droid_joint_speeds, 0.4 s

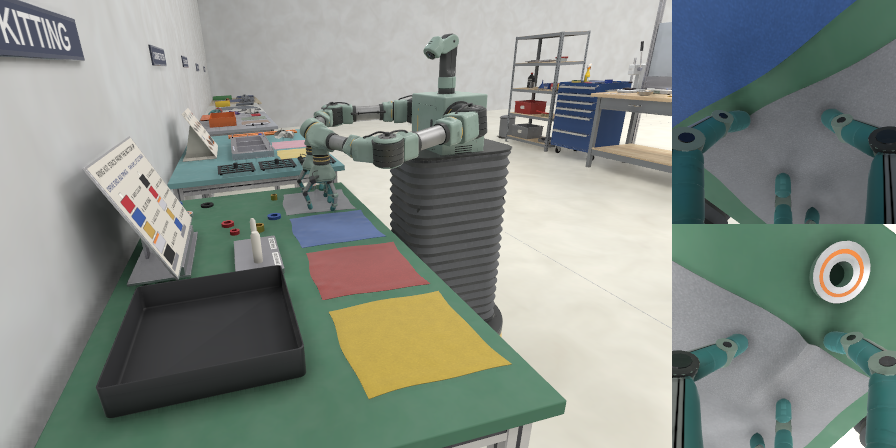R joints 90 20 -95 87 -121 102 38, 536 -73 15, 0 0 -100, -100 5 0, 88, tips 0 -47 147, 45 26 147, -50 28 146. L joints 82 24 -82 87 -136 115 21, 543 103 15, 0 0 -100, 100 -5 0, 83, tips 0 49 147, 39 -23 147, -46 -28 146. Torso joints 314. Base. Camera 818 1464 481, -21 -91 -37, -97 24 -5

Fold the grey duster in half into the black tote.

[0.00, 0.00, 0.00, -0.01, 0.00, 0.00, 0.00, 0.51, 0.000, 0.036, 0.000, -0.012, -0.007, 0.000, 0.000, 0.000, 0.000, 0.00, 0.00, 0.00, 0.00, 0.00, 0.00, 0.00, 0.56, 0.000, -0.039, -0.001, -0.018, 0.010, 0.001, 0.000, 0.000, 0.000, 0.000, 0.000, 0.000, 0.000]
